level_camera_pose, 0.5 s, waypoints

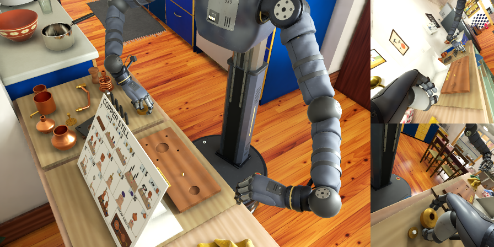R -187 921 1045, 0 100 0, 86 0 -51, 57, tips 15 12 125, 24 84 125, 6 84 125, -10 40 66, -21 39 59. L 169 792 524, -45 87 23, 77 50 -39, 4, tips 15 -37 124, 21 -56 125, 4 -56 126, -12 -57 122, -27 -59 109. Base. Camera 1758, 0 70 72, 100 0 0
R453730511500600500586500449057t500500500i500500500m500500500r500500500l500500500 L542698381455587523577550461004t500500500i500500500m500500500r500500500l500500500 B500500500

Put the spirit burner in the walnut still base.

R453730511500600500586500449053t500501500i500498500m500497500l500501501 B500500499
